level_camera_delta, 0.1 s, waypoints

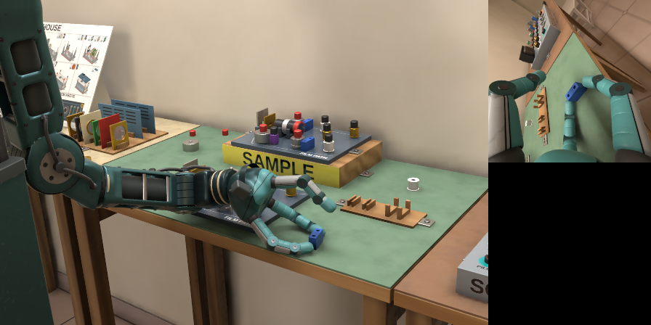R 88 454 895, 82 42 -39, -38 91 18, 60, tips 0 -51 152, 28 16 152, -27 16 152. Base. Camera 480, -2 35 94, 100 6 0

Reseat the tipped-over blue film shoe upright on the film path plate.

R500502500500500501505t500500500i504502501m496502501 B500500500
